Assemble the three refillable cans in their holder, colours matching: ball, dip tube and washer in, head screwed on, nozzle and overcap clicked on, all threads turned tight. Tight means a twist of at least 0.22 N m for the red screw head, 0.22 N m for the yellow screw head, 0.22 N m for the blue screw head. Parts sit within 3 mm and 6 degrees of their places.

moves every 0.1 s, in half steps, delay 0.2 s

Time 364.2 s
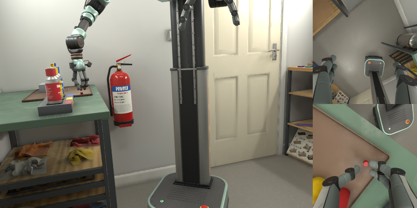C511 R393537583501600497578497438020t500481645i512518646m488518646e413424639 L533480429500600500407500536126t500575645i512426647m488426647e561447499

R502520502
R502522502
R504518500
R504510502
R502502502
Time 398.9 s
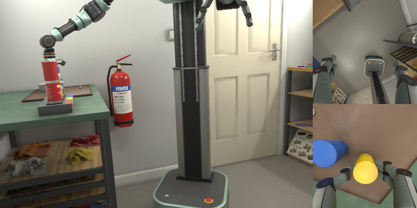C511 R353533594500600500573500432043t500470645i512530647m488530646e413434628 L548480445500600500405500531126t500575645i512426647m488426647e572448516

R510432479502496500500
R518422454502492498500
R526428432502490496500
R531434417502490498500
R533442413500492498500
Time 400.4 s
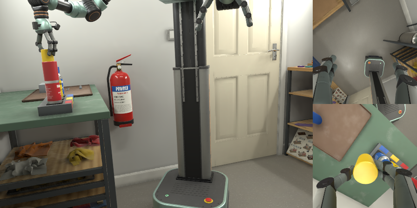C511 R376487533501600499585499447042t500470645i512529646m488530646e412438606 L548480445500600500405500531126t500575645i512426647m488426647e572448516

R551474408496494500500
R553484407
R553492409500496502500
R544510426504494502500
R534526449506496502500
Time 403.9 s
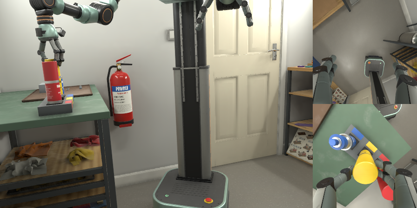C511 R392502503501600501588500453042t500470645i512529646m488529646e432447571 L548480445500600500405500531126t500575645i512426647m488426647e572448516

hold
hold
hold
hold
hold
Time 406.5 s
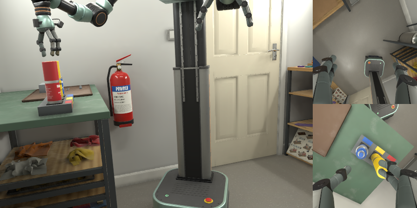C511 R381492526502600500578499438063t500459645i512540646m488540646e420445593 L548480445500600500405500531126t500575645i512426647m488426647e572448516

R456520602502518500500
R458522600502516500500
R458524600502516498500
R458528604502518498500
R458528602502518500500
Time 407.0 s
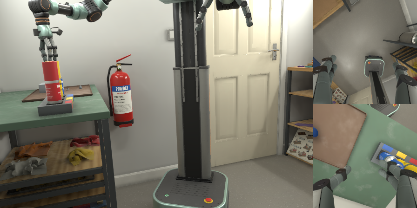C511 R368499553503600501567498426064t500459645i512540646m488540646e410432618 L548480445500600500405500531126t500575645i512426647m488426647e572448516

R458526602504518500500
R460524602504518498500
R462524601504518498500
R462524603504520498500
R466524603502520500500
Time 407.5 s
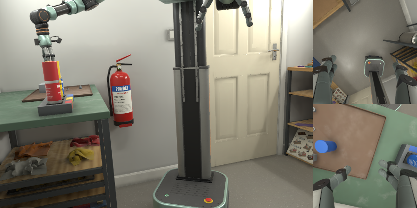C511 R358507578505600503555500416064t500459645i512540646m488540646e405416630 L548480445500600500405500531126t500575645i512426647m488426647e572448516

R468524605502520500500
R471522607500520502500
R474524604498522504500
R483532588497520508500
R493542567495518510500
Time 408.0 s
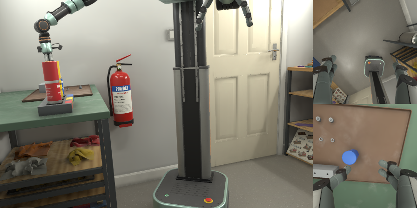C511 R348514606505600502537500407064t500459645i512540646m488540646e405411635 L548480445500600500405500531126t500575645i512426647m488426647e572448516

R499536536497512508500
R503528512
R504512498
hold
hold
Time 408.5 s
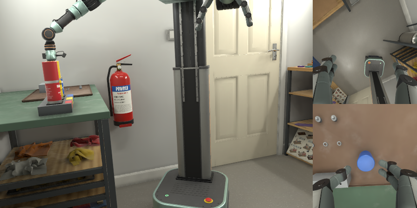C511 R347523614500600499529499404064t500459645i512540646m488540646e408418637 L548480445500600500405500531126t500575645i512426647m488426647e572448516

hold
R502520504
R502542504
R506548500
R504538500
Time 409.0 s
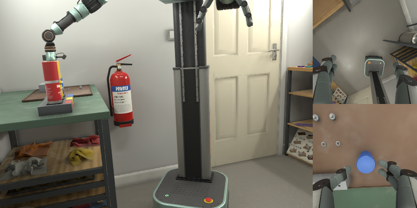C511 R347529615500600499529499404064t500459645i512540646m488540646e410425635 L548480445500600500405500531126t500575645i512426647m488426647e572448516

R506522500
hold
hold
hold
Rt500504500i500496500m500496500
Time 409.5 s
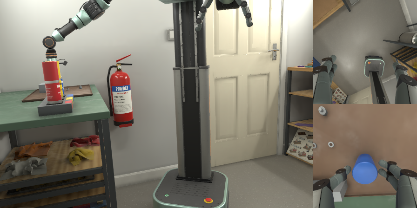C511 R347533614500600500529500404064t500459645i512540646m488540646e412431630 L548480445500600500405500531126t500575645i512426647m488426647e572448516

Rt500505500i500495500m500495500
Rt500505500m500495500
Rt500505500i500495500m500495500
Rt500505500i500495500m500495500
Rt500505500m500495500
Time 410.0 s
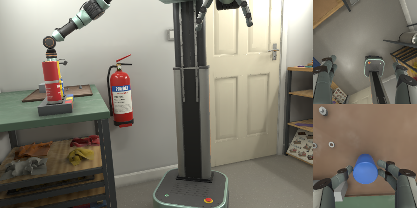C511 R347533614500600500529500404053t500464645i512535646m488535647e412431630 L548480445500600500405500531126t500575645i512426647m488426647e572448516

Rt500505500i500496500m500495500
Rt500505500i500496500m500495500
Rt500499500i500496500m500501500
Rt500501500i500500501m500499500
Rt500506499i500498500m500496499
Rt500511498i500495499m500492499
R502492502t500512497i500492498m500491498
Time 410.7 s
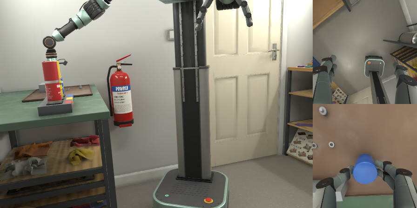C511 R347533614500600500529500404046t500468646i512530647m488531647e412431631 L548480445500600500405500531126t500575645i512426647m488426647e572448516

R500472504m500491498
R502450498500498500500t500511497i500491498m500489498
R510436477502490498500
R518430450504482496500m500490498
R526436426503480494500
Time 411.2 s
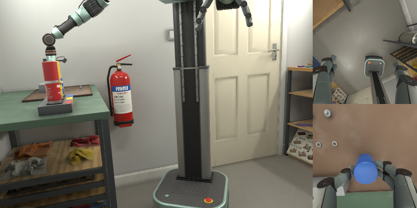C511 R347527614500600500530500405042t500471645i512530646m488530647e409421636 L548480445500600500405500531126t500575645i512426647m488426647e572448516

R533448413504480496500
R534454407502480498500
R537456409500480498500
R539456409498480498500
R543454410498482498500
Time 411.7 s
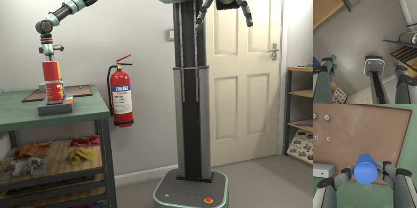C511 R354512592503600504548502412042t500471645i512529646m488530647e404411633 L548480445500600500405500531126t500575645i512426647m488426647e572448516

R545454412498482500500
R545454410498482500500
R545454410496482500500
R545454412496482500500
R547452414498482502500
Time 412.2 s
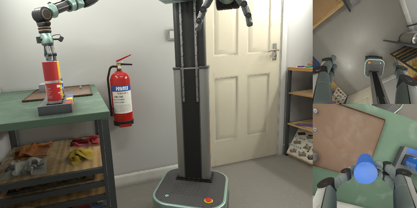C511 R365501567503600503562500422042t500471645i512529646m488530647e405419628 L548480445500600500405500531126t500575645i512426647m488426647e572448516

R547452414496484502500
R547454414496484500500
R547456416498482500500
R549458414498482502500
R547466418498484502500
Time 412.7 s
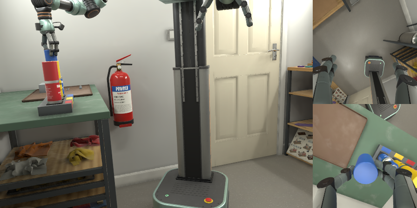C511 R377489542502600500574499433042t500471645i512529646m488530647e411435612 L548480445500600500405500531126t500575645i512426647m488426647e572448516

R539490433498484502500
R528514454500484502500
R516534479
R506540498
R500526504
